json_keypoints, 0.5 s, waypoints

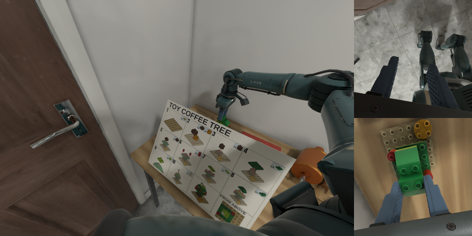R 518 -443 111, 0 0 -100, -44 90 0, 31. L 283 274 489, 0 -1 -100, -11 -99 1, 42. Base. Camera 108 -31 554, 71 -28 -65, -37 -93 0
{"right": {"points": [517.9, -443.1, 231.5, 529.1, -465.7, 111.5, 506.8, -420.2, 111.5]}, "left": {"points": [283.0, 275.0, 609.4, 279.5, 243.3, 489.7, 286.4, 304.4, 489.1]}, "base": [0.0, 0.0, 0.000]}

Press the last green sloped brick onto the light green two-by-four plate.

{"right": {"points": [516.5, -443.6, 213.9, 522.0, -452.9, 94.0, 513.5, -434.8, 93.8]}, "left": {"points": [282.7, 274.1, 609.4, 279.6, 242.4, 489.7, 285.7, 303.6, 489.2]}, "base": [-0.3, 0.0, 0.000]}
